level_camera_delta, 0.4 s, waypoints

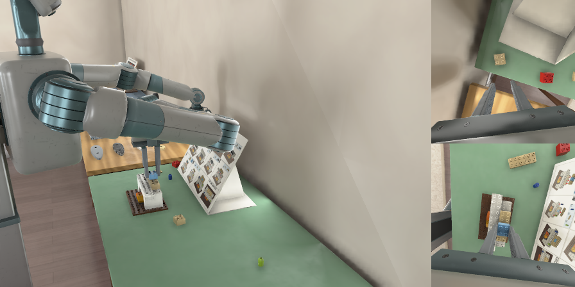R -239 564 1248, 0 100 0, 94 0 35, 30. L -91 624 1674, 0 100 0, -64 0 -77, 43. Base. Camera 675, 0 34 94, 100 0 0

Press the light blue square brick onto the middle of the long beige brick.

R499506500500499500490 L500500500500499500500 B500499500
